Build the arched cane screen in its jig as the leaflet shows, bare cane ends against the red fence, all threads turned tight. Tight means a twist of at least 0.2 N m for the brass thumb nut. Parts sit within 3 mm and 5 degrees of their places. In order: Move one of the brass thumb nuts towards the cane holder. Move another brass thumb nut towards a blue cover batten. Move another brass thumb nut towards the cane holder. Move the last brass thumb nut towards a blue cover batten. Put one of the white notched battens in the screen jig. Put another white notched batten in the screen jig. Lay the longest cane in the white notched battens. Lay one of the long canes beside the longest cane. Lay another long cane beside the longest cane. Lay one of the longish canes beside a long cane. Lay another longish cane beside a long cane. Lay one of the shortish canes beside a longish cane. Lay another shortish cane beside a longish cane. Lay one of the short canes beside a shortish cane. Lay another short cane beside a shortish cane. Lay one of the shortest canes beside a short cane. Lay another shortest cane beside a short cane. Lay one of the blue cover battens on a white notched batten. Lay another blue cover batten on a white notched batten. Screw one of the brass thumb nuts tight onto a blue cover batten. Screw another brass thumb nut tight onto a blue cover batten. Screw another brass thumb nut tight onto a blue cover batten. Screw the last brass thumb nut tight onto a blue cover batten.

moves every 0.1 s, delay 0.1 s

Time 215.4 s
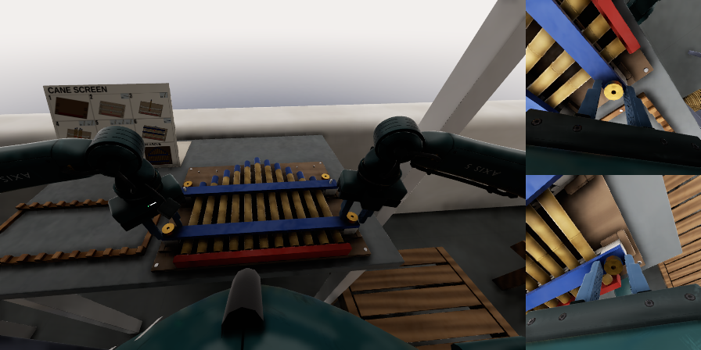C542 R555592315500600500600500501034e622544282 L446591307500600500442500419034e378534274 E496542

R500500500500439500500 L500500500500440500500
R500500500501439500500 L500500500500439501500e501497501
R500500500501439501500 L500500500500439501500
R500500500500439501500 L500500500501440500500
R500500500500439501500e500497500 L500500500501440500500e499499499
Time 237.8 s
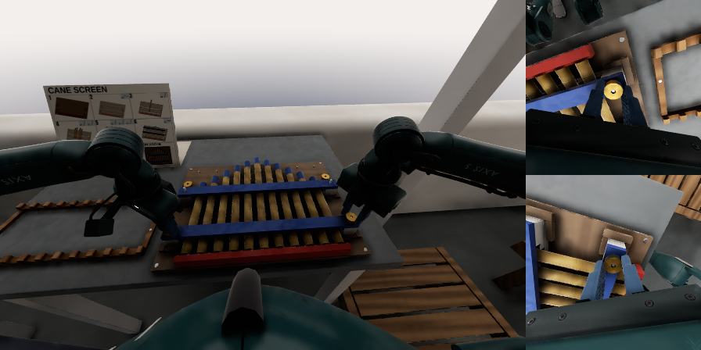C542 R555592315500600500555500417025e622545282 L446592307500600500411500546026e378536274 E496542

hold
R500500500500475500510 L500500500500501500512
R500500500500451500509
R500500500500440501500
R500500500500439501500
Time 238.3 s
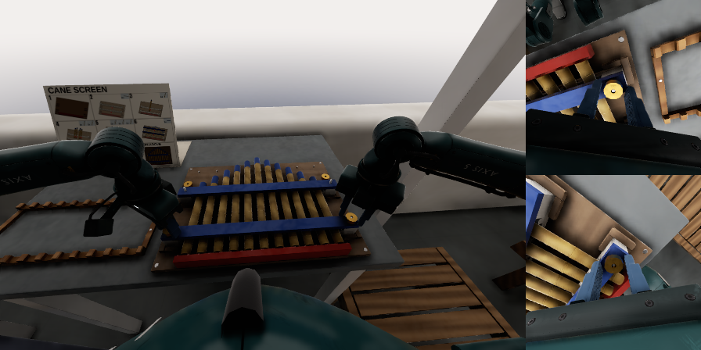C542 R555592315500600499591500459034e622545282 L446592307500600500412500547038e378536274 E496542

R500500500501439501500e501498499
R500500500501439501500
R500500500501439501500
R500500500501439500500
R500500500501439500500
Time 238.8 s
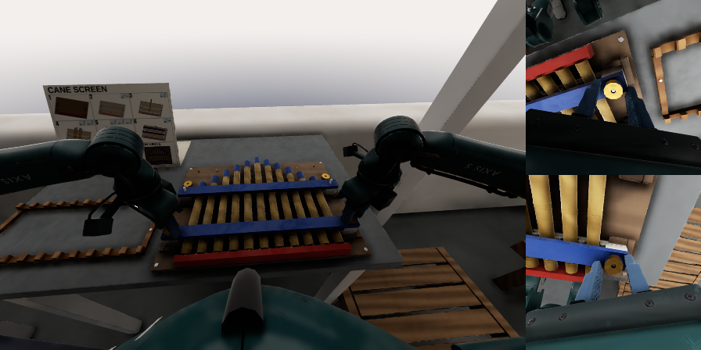C542 R555592315500600500577500564034e622545282 L446591307500600500412500547038e378536274 E496542

R500500500500439501500e500496500
R500500500500439501500
R500500500500440501500
R500500500501440500500
R500500500501447500466
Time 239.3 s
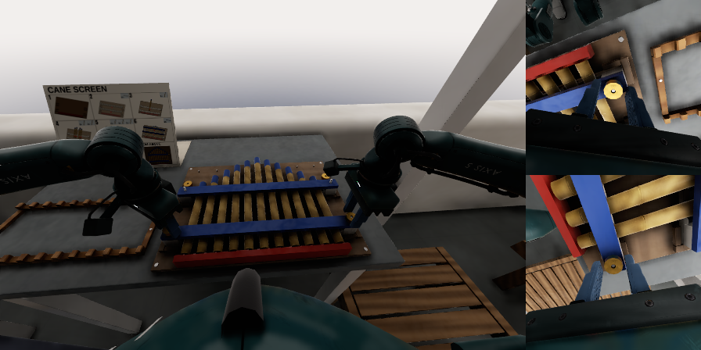C542 R555592315500600500478500598034e622544282 L446591307500600500412500547038e378536274 E496542

R500500500500488500500
R500500500499533500500
R500500500499556500500
R500500500500560499500e499497501
R500500500500561499500
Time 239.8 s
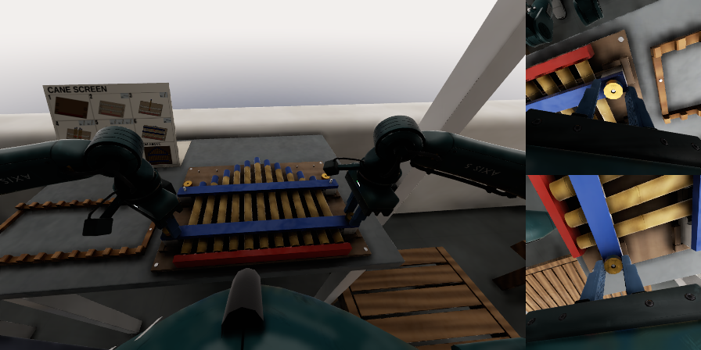C542 R555592315500600500523500597026e622545282 L446591307500600500412500547038e378536274 E496542

R500500500499561500500
R500500500499561500500
R500500500499559500500
R500500500500545499500
R500500500500498500500
